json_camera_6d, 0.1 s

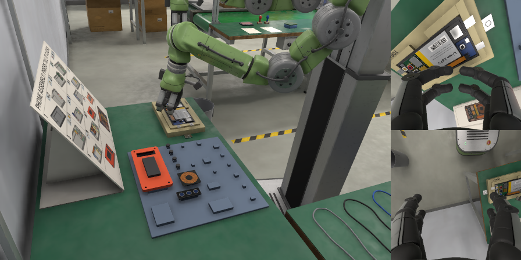R -66 -374 1165, -4 84 54, 12 54 -83, 126, tips 18 -74 147, 18 74 147, -18 74 147, -18 -74 147. L -93 -67 994, -23 79 57, -24 52 -82, 10, tips 18 13 131, 18 -13 131, -18 -13 130, -18 13 131. Camera 537, 5 -84 -54
{"right": {"position": [-0.066, -0.374, 1.165], "rotation": [0.992, -0.026, 0.121, 0.116, 0.545, -0.831], "gripper": 0.126, "thumb": [0.018, -0.074, 0.147], "index": [0.018, 0.074, 0.147], "middle": [-0.018, 0.074, 0.147], "ring": [-0.018, -0.074, 0.147]}, "left": {"position": [-0.093, -0.067, 0.994], "rotation": [0.942, 0.329, -0.071, -0.243, 0.519, -0.819], "gripper": 0.010, "thumb": [0.018, 0.013, 0.131], "index": [0.018, -0.013, 0.131], "middle": [-0.018, -0.013, 0.130], "ring": [-0.018, 0.013, 0.131]}}

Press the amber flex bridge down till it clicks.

{"right": {"position": [-0.066, -0.373, 1.165], "rotation": [0.992, -0.026, 0.121, 0.116, 0.545, -0.831], "gripper": 0.126, "thumb": [0.018, -0.074, 0.147], "index": [0.018, 0.074, 0.147], "middle": [-0.018, 0.074, 0.147], "ring": [-0.018, -0.074, 0.147]}, "left": {"position": [-0.091, -0.065, 0.993], "rotation": [0.897, 0.393, -0.204, -0.391, 0.486, -0.781], "gripper": 0.010, "thumb": [0.018, 0.013, 0.131], "index": [0.018, -0.013, 0.131], "middle": [-0.018, -0.013, 0.131], "ring": [-0.018, 0.014, 0.131]}}
